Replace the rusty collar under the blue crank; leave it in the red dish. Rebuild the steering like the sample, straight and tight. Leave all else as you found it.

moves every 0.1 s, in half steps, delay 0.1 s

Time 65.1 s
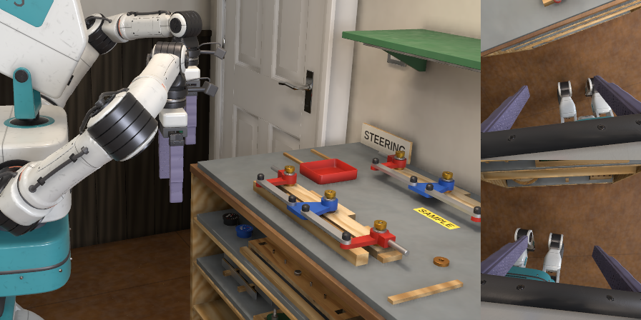C518 R464615555500600500527500404128e454562482 L465607624500600500526500404128e405552667

hold
R500496500 L500496500
R500488500e500488500 L500488500e500488500
R500476500e500474500 L500476500e500474500
R500466500e500464500 L500464500e500464500
R500456500e500460500 L500456500e500460500
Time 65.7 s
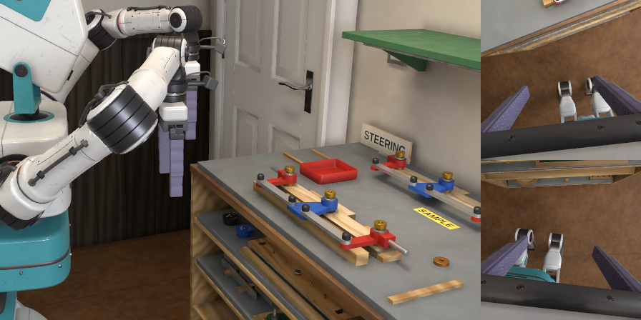C518 R464611555500600500527500404128e454559482 L465603624500600500526500404128e405550667

R500450500e499456502 L500450500e499456497
R500452500e499456502 L500452500e499458497
R500458500e500460500 L500458500e500460500
R500460500e500460500 L500460500e500460500
R500462500e500460500 L500464500e500460500
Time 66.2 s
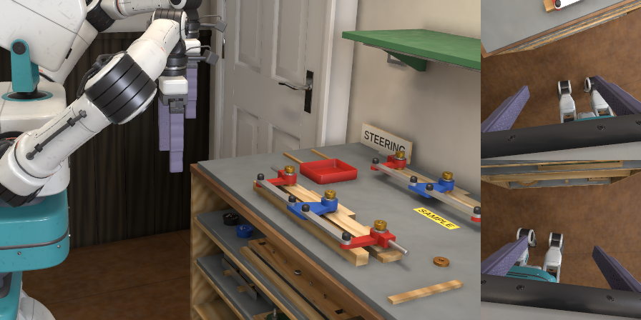C518 R464599555500600500527500404128e454548482 L465590624500600500526500404128e405538667

R500462500e500460500 L500462500e500460500
R500462500e500460500 L500460500e500460500
R500460500e500460500 L500458500e500460500
R500460500e500460500 L500460500e500460500
R500460500e500462500 L500462500e500460500
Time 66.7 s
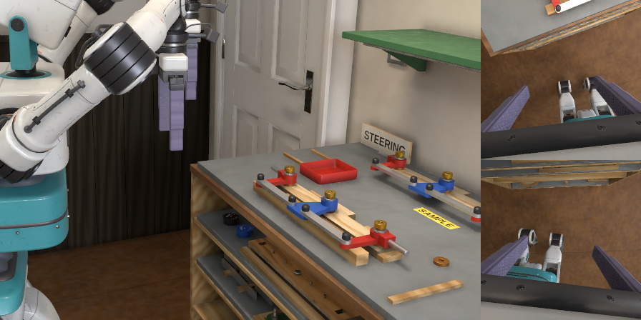C518 R464587555500600500527500404128e453536482 L465579624500600500526500404128e405527667

R500464500e500462500 L500464500e501462503
R500462500e500460500 L500460500e502460501
R500458500e500460500 L500458500e500458500
R500458500e500460500 L500460500e500460500
R500466500e501462498 L500468500e501462503
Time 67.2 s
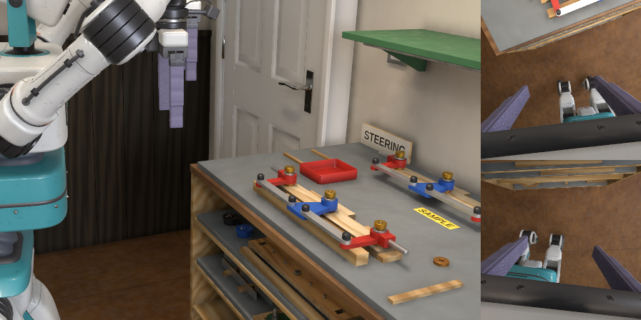C518 R464576555500600500527500404128e454525482 L465568624500600500526500404128e405516667

R500478500e502468497 L500478500e499466504
R500490500 L500490500
R500498500
hold
hold
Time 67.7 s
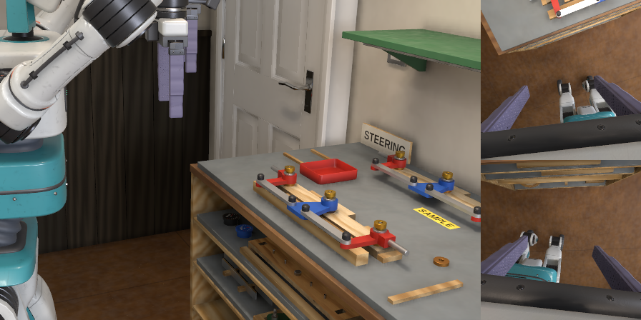C518 R464573555500600500527500404128e454519481 L465564624500600500526500404128e405510667

hold
hold
B503500495
B510500485
B518500473
B527499461
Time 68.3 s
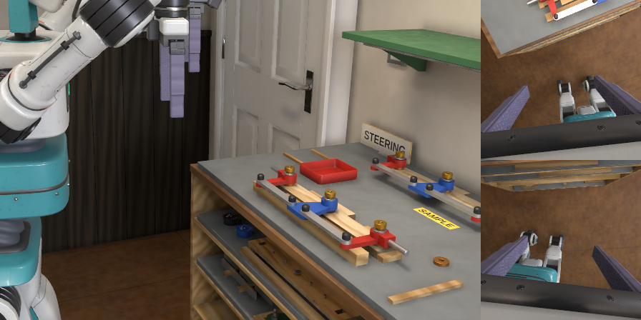C518 R465572553500600500524500403128e454519480 L469564622500600500523500403128e409510667

L504500498 B534498450
R502500497 B539498441
B543498434
B547497429
B550496426
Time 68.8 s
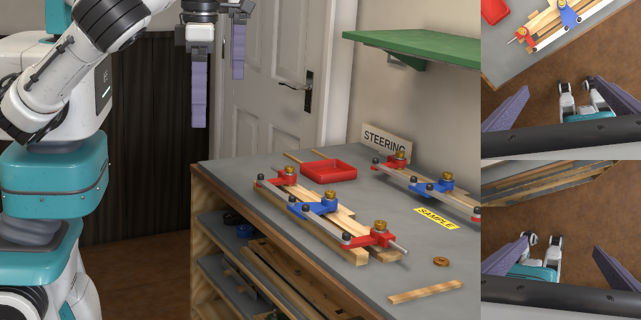C518 R481572536500600500502500400128e454519469 L499564603500600500502500400128e447509661

B551496424
B550497425
L498500499 B547497429
B544497434
B539497440
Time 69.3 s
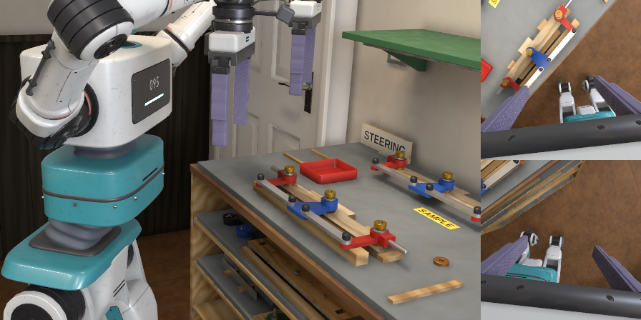C518 R495572510500600500474500403128e450519453 L532564569500600500474500403128e497509639

B533498449
B527499459
L498498503 B520500471
B511500483
R501500503 L499498504
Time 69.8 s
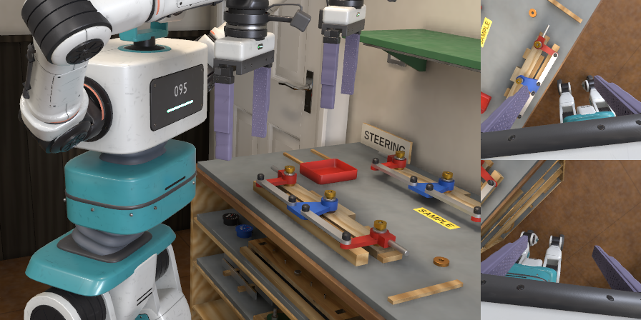C518 R500572493500600500459500409128e445519443 L545564545500600500459500409128e525510618

B501500506
B501500518
R502500501 B503500528
R502500501 B504500538
B506500547
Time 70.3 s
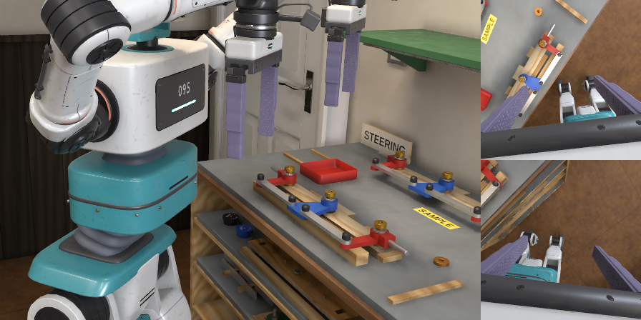C518 R504572497500600500464500407128e451519443 L547564552500600500464500407128e524510621

L501500503 B506500555
R502500501 B507501561
B507501567
R501500503 L499500502 B508500573
B508500576
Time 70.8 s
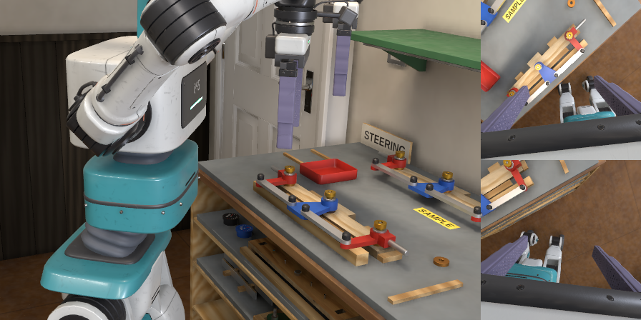C518 R521572513500600500487500401128e480519449 L550564577500600500486500401128e513510638

B508501578
B508501578
B508501577
B508500574
B507500570
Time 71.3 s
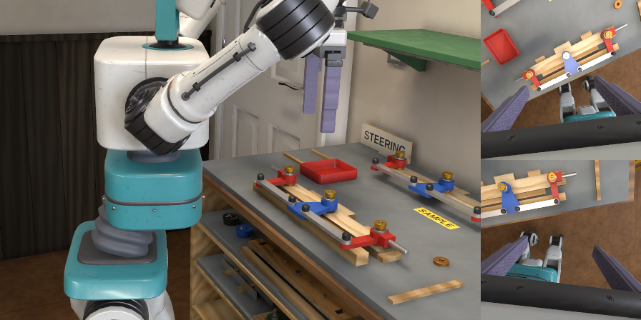C518 R536572539500600500516500401128e515519465 L544564608500600500516500401128e491510656

B507500565
B506501559
B505501551
B505500543
B504500533
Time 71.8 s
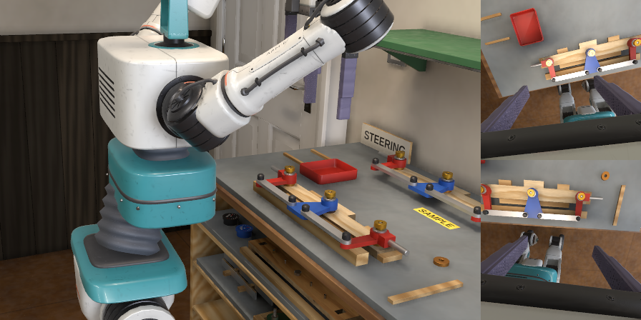C518 R541572561500600500538500408128e539519486 L534564631500600500538500408128e470510665

R502500497 L502500497 B502500523
B501500513
hold
L501500498
hold
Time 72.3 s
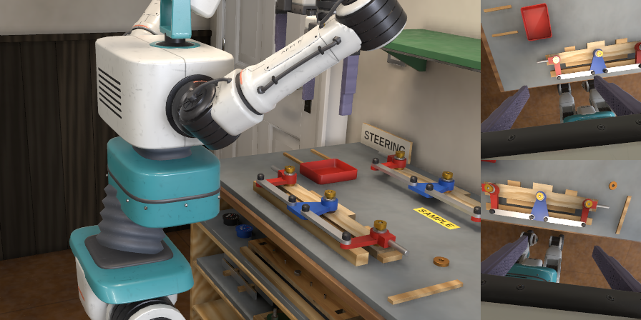C518 R542572567500600500544500410128e546519493 L531564636500600500544500410128e463510667

hold
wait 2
R496504502501500503500
R490508508504502508500
R481514514508504513500
R472518520510506517500
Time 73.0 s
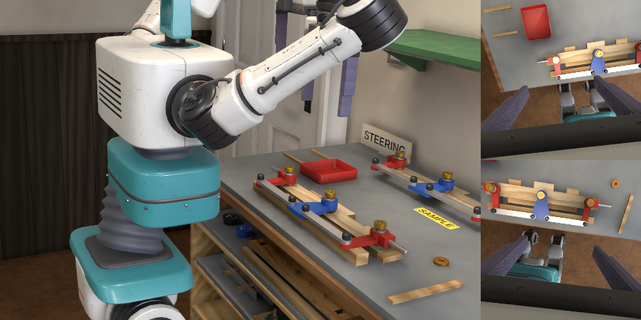C518 R541573568497600501543502410128e547520493 L531564636500600500544500410128e464510667

R463520526511508522500
R457520531514510529500e511522491
R449520535517512536500e512526486
R443516541519516540500e516534484
R438508545520522545500e517540482
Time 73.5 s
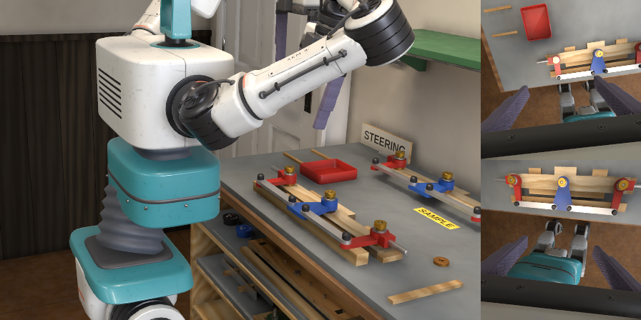C518 R530578575475596515532523408128e550526491 L531564636500600500544500410128e464510667

R437498549520526552500e516544480
R441490551519530557500e516548480
R449478557518536563500e514552476
R462468559515542566500
R478462560510548570500
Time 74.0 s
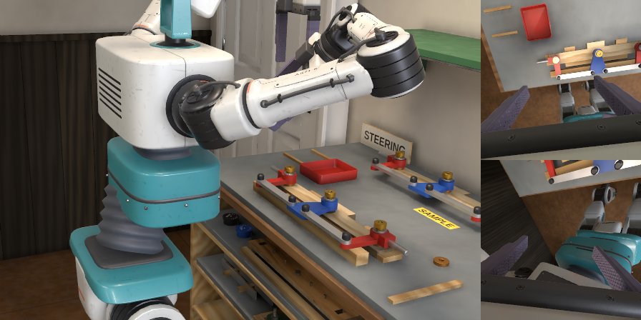C518 R514577589440568542490545412128e554538486 L531564636500600500544500410128e464510667

R500458560507554575500
R527462557502558579500
R554474552497560583500
R578492546491564584500
R599510539487568583500e486548464
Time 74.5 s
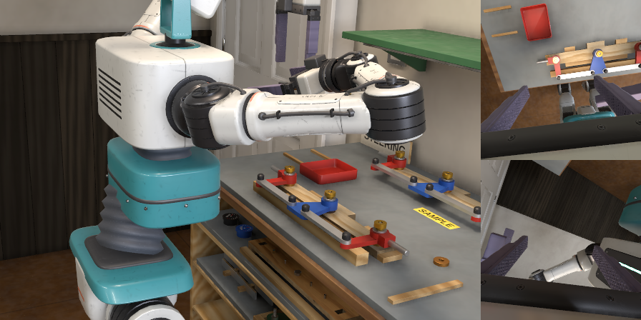C518 R517568605440520578423515437128e555554478 L531564635500600500544500410128e464510667

R618512532486568580500e486532474
R633504528485566575500
R642498522485566572500
R641502509486566570500
R633518494486564570500e502504501
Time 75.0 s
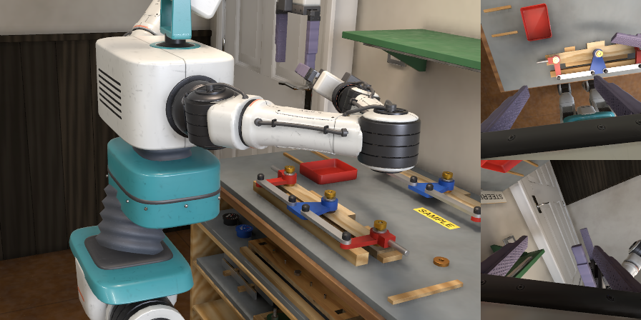C518 R550569614492505600417444496128e552561472 L531564636500600500544500410128e464510667

R620538478484562569500e502506504
R601558462481558570500e502506501
R580570450480556569500
R557580437478554565500
R531586429474552562500e502498504
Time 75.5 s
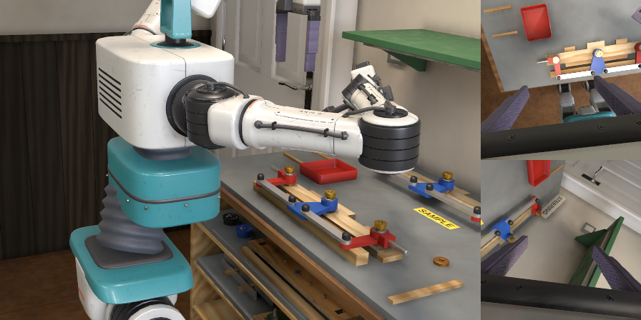C518 R581581606536532588481411540128e553561472 L531564635500600500544500410128e464509667

R511586423474548560500e502506504
R492584419472544556500e502502504
R475576415469540552500e502498504
R461564415469536549500e502500504
R453554417468532543500
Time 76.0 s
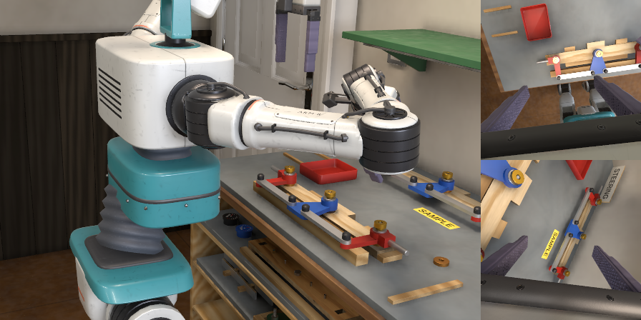C518 R582604585539573556549432554128e553562472 L531564636500600500544500410128e464510667

R449544419468528539500
R445532424469524535500
R448522428471520531500e503502507
R450514435472518527500e504502505
R454508440474514524500e502498504
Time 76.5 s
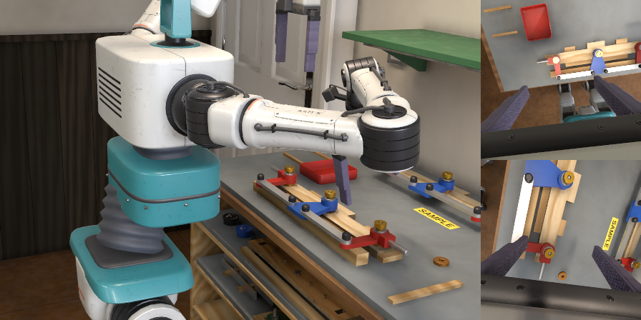C518 R568615563519595525581471551128e553561472 L531564636500600500544500410128e464509667

R460502449478510519500e502498504
R467498456480508515500e504502505
R473498465484506513500
R480498472488506511500
R486498481491504506500
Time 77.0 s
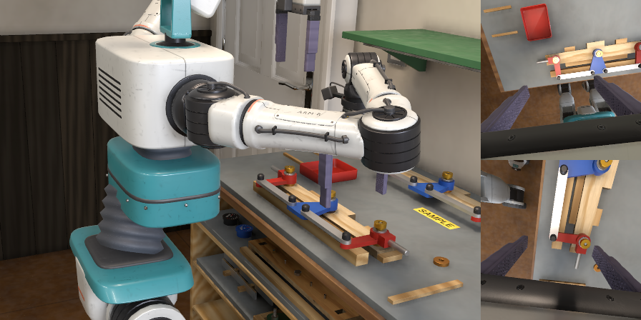C518 R557616550503600504589495545128e553561473 L531564635500600500544500410128e464509667

R492498490
hold
hold
R502504501500500500490 L502512487500510500493
R502506501499500502467 L506526470500520500478
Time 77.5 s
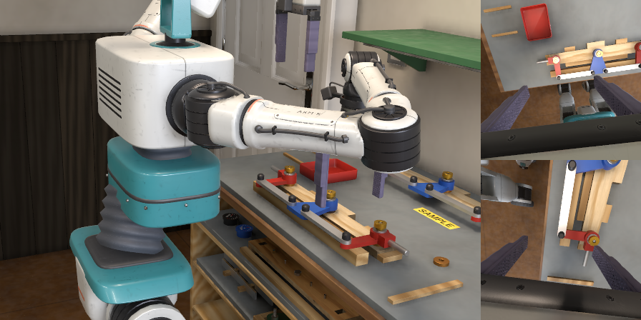C518 R555616547500600500590500544128e553561473 L531564636500600500544500410128e464510667

R500510500 L511544452500534500500
R500514500500500500460 L513558439500544500470
R500516500500500500460 L512566429500550500500e543516483
R500516500500498500460 L514568427500554500484e546516478
R501516498500498500460 L514568427500554500500e550522476
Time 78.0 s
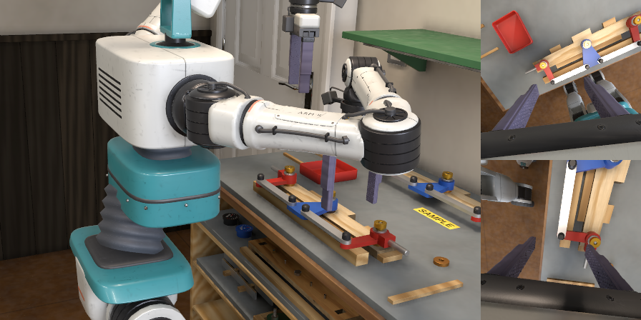C518 R555619547500600500590500544088e553562473 L533577622500600500511500401090e472513664

R500514500500500500467 L515568425498552499484e552526473
R500510500 L515568425498552499500e555528470
R500506500 L515568425498554499483e555530465
R502504501 L513568424498554499500
L514568427500552500484
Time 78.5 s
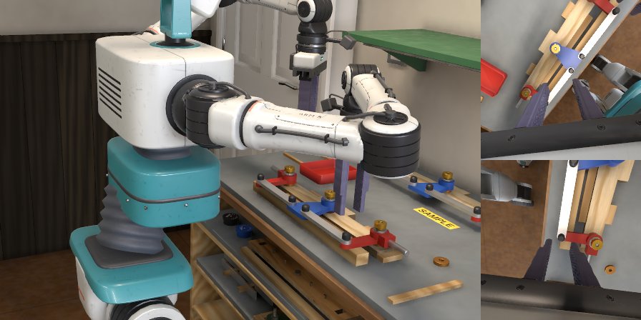C518 R555622547500600500590500544036e553563473 L537596601500600500460500408040e487520656

R500500500 L515568428500552500500
L515568425498554499486e547540449
L514564427498552499500
L512558436498546499497
L509546451498534499500
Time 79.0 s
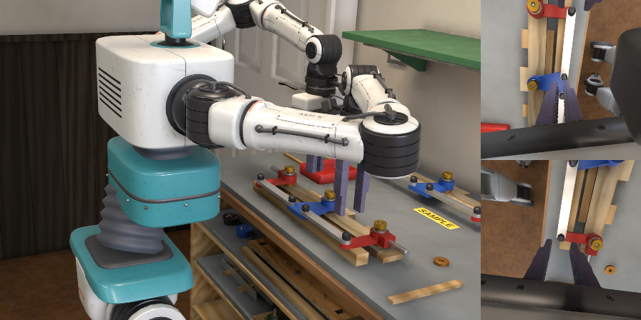C518 R555622547500600500590500544036e553563473 L541615581499600500420500439010e501532642

L507530468499522497500
L503514485499512497500
L501504496
L500500500500500500500
hold
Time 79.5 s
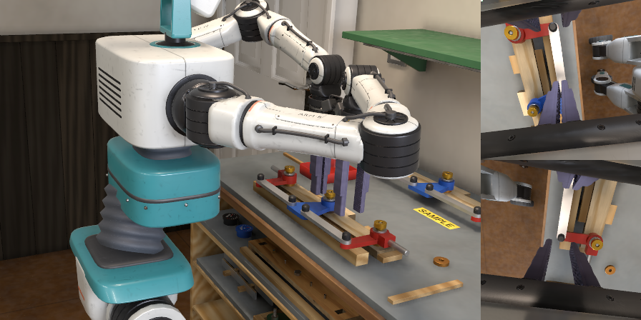C518 R555622547500600500590500544036e553563473 L543622573500600500410500456004e505537636

L500502500
L500514500
L499528502
L499542502e505514496
R500502500 L499550502
R500518500 L500548500
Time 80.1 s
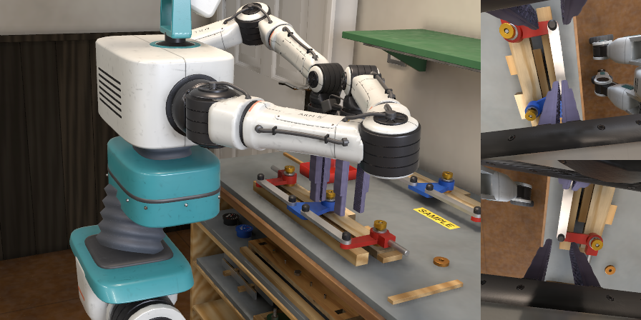C518 R555622547500600500590500544036e553564473 L543628573500600500410500456004e506540635

R499536502 L500540500
R499548502 L500530500
R501550503 L500522500
R499544502 L500518500
R500536500 L502520501
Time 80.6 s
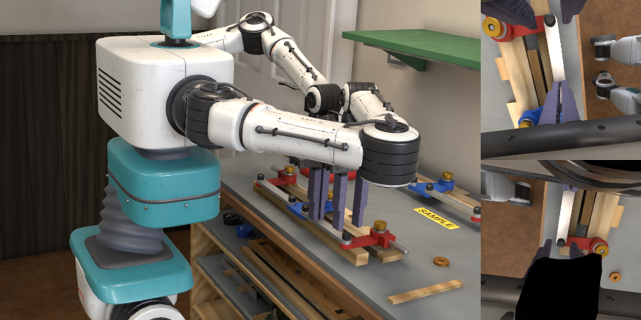C518 R555632548500600499590501544036e553567473 L542637573500600500410500456004e508545635

R503520499 L502522501
hold
hold
R502500501502500501464
hold
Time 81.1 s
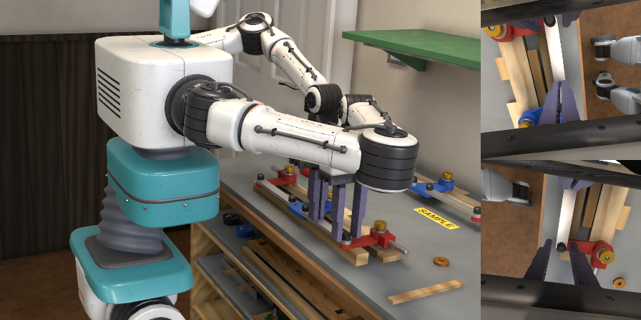C518 R555636547500600500590500544036e553569473 L542637573500600500410500456004e508545635

R503502499500500500500
hold
hold
hold
hold
